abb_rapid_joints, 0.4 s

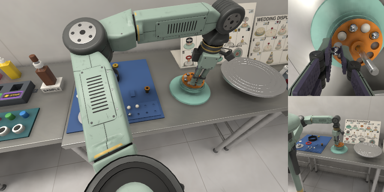R joints -17 111 80 105 70 93 18, 596 -298 105, 6 -1 -100, 95 -32 6, 14. Torso joints 561. Base. Head -10 50. Camera 232 -14 486, 63 -11 -77, -17 -99 0
MoveAbsJ [-17.0,111.0,79.9,105.3,70.4,93.0,17.7], vmax, fine, tool0;
g_MoveTo 13.9;
Set_torso [560.9];
Set_base [0.0,0.0,0.0];
Set_head [-9.9,50.1];

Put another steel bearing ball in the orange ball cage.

MoveAbsJ [-16.7,109.6,81.8,106.2,72.6,91.0,17.6], vmax, fine, tool0;
g_MoveTo 9.6;
Set_base [0.0,-0.1,0.0];
Set_head [-9.9,50.0];
